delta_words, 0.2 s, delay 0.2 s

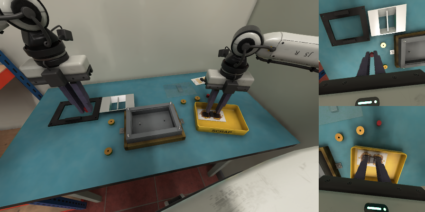R 219 370 327, 0 100 0, 99 0 -13, 28. L -245 298 269, 0 100 0, 98 0 18, 13. Base. Camera 407, 0 73 68, 100 0 0

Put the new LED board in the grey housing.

R right 7 up 29 away 73 cw 18 open 8 L right 0 close 13
